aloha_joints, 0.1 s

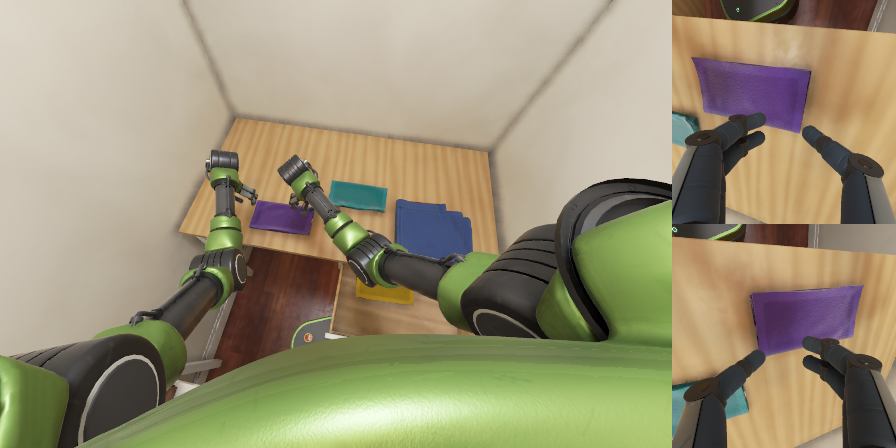R joints -26 24 71 -18 -108 -48, 575 10 961, 15 27 -95, 30 90 31, 40, tips 0 -29 146, 12 28 147, -12 28 146. L joints -1 28 65 -24 -82 -107, 654 223 961, -3 -24 -97, 34 91 -24, 40, tips 0 29 146, 12 -28 146, -12 -28 147. Torso joints 787. Base. Head -12 64. Camera 96 -11 1772, 43 -9 -90, -21 -98 0
[-0.016, 0.490, 1.132, -0.419, -1.427, -1.868, 0.31, 0.000, 0.029, 0.146, 0.012, -0.028, 0.146, -0.012, -0.028, 0.147, -0.452, 0.422, 1.242, -0.320, -1.890, -0.829, 0.32, 0.000, -0.029, 0.146, 0.012, 0.028, 0.147, -0.012, 0.028, 0.146, 0.787, 0.000, 0.000, 0.000, -0.211, 1.116]

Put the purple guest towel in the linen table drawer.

[-0.016, 0.493, 1.111, -0.420, -1.412, -1.861, 0.31, 0.000, 0.029, 0.146, 0.012, -0.028, 0.147, -0.012, -0.028, 0.147, -0.452, 0.423, 1.225, -0.319, -1.875, -0.824, 0.32, 0.000, -0.029, 0.145, 0.012, 0.028, 0.147, -0.012, 0.028, 0.146, 0.768, 0.000, 0.000, 0.000, -0.210, 1.116]
